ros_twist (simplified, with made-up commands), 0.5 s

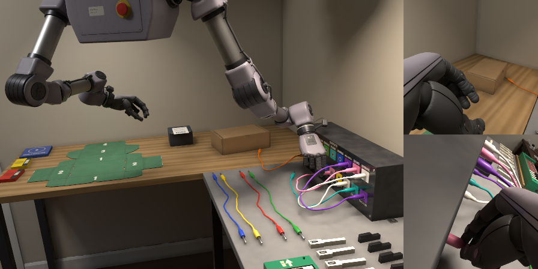R 264 -549 69, 3 -7 -100, -91 -41 1, 0, tips 14 38 124, 21 54 125, 5 52 126, -12 42 57, -28 40 52. L 256 134 253, 10 -65 -75, -97 8 -21, 22, tips 15 -28 124, 22 -65 125, 5 -66 125, -11 -40 66, -27 -38 59. Base. Camera -987 -616 596, 89 36 -29, 36 -93 -6

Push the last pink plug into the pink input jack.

right_twist: {linear: {x: 0.004, y: -0.007, z: 0.000}, angular: {x: 0.00, y: 0.00, z: 0.00}}
right_gripper: {position: 0.000}
right_thumb: {thumb_x: 0.000, thumb_y: 0.000, thumb_z: 0.000}
right_index: {index_x: 0.000, index_y: 0.000, index_z: 0.000}
right_middle: {middle_x: 0.000, middle_y: 0.000, middle_z: 0.000}
right_ring: {ring_x: 0.000, ring_y: 0.000, ring_z: 0.000}
right_little: {little_x: 0.000, little_y: 0.000, little_z: 0.000}
left_twist: {linear: {x: 0.000, y: 0.000, z: 0.000}, angular: {x: 0.00, y: 0.00, z: 0.00}}
left_gripper: {position: 0.022}
left_thumb: {thumb_x: 0.000, thumb_y: 0.000, thumb_z: 0.000}
left_index: {index_x: 0.000, index_y: 0.000, index_z: 0.000}
left_middle: {middle_x: 0.000, middle_y: 0.000, middle_z: 0.000}
left_ring: {ring_x: 0.000, ring_y: 0.000, ring_z: 0.000}
left_little: {little_x: 0.000, little_y: 0.000, little_z: 0.000}
cmd_vel: {linear: {x: 0.000, y: 0.000}, angular: {z: 0.000}}
